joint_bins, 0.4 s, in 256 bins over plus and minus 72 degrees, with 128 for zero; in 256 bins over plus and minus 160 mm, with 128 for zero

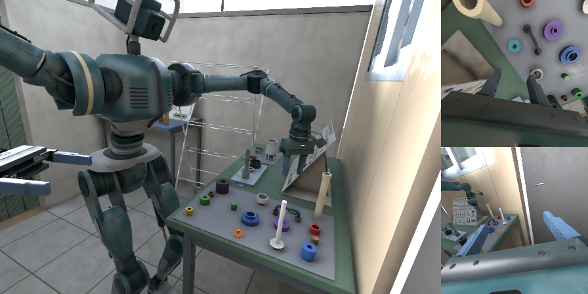R joints -2 126 -67 129 68 71 4, 320 -362 264, 82 57 -4, 57 -82 0, 110. L joints 99 35 -116 72 105 -73 -2, 564 244 139, 0 -2 -100, -58 -81 1, 51. Torso joints 403. Base. Camera 761 -513 458, -53 79 -31, 81 58 7

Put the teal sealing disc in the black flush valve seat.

128 128 128 128 128 128 128 255 120 119 129 112 129 130 148 119 128 128 128 128
